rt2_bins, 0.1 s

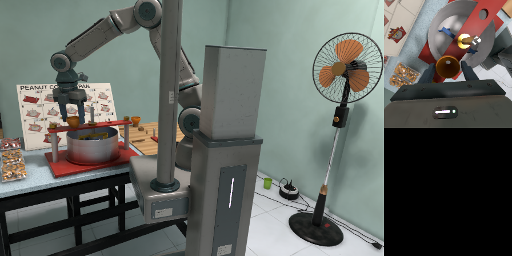R 332 407 181, 11 -8 -99, -58 -81 0, 65. Base. Camera -785 361 489, 89 -36 -29, -35 -93 7

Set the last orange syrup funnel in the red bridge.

0 128 128 135 128 128 128 104 128 128 128
